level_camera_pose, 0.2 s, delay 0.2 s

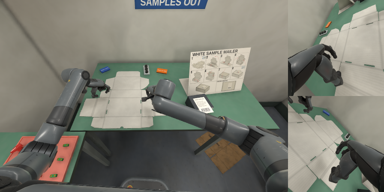R 45 538 412, 2 100 -2, -25 2 97, 29, tips 18 15 108, 27 78 109, 6 44 75, -13 40 67. L -278 573 491, -6 100 -3, -72 -6 -69, 29, tips 17 -15 111, 27 -78 113, 6 -44 74, -13 -40 66. Base. Head 3 50. Camera 649, 0 77 64, 100 0 0
R511635353502600498475502597029t500500500i500500500m500500500r500500500 L430643373494600497428494431029t500500500i500500500m500500500r500500500 B500500500 E500500

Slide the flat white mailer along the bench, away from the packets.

R523647368503600491469509594029 L418650375494599491450489414028t500499496i500501496m500500501r500500501
